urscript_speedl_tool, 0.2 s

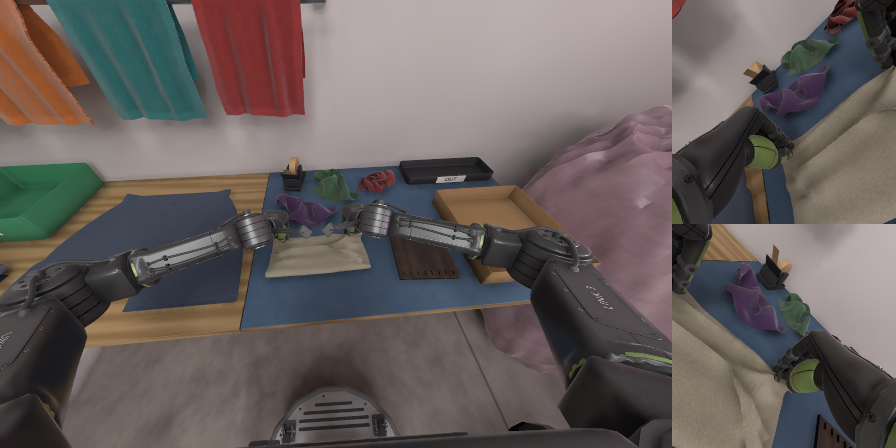R 40 518 465, -3 99 17, -26 -17 95, 0, tips 15 41 125, 23 50 125, 4 50 126, -13 47 122, -28 49 109. L -157 518 440, -3 99 16, -2 16 -99, 0, tips 13 -40 125, 21 -50 125, 4 -50 125, -13 -51 122, -28 -53 109. Base. Head -3 46. Camera 1344, 0 72 69, 100 0 0

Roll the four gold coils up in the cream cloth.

speedl(in_tool([0.000, 0.000, 0.000, 0.00, 0.00, 0.00]), a=5) # right
rq_move(255) # right
set_thumb([0.000, 0.000, 0.000]) # right
set_index([0.000, 0.000, 0.000]) # right
set_middle([0.000, 0.000, 0.000]) # right
set_ring([0.000, 0.000, 0.000]) # right
set_little([0.000, 0.000, 0.000]) # right
speedl(in_tool([-0.001, -0.008, 0.007, -0.10, 0.00, 0.00]), a=5) # left
rq_move(223) # left
set_thumb([-0.002, 0.070, 0.004]) # left
set_index([0.005, -0.057, 0.004]) # left
set_middle([0.000, -0.047, 0.004]) # left
set_ring([0.000, -0.054, 0.000]) # left
set_little([-0.003, -0.053, 0.000]) # left
set_base([0.000, 0.000, 0.00])
set_head([0.00, 0.00])
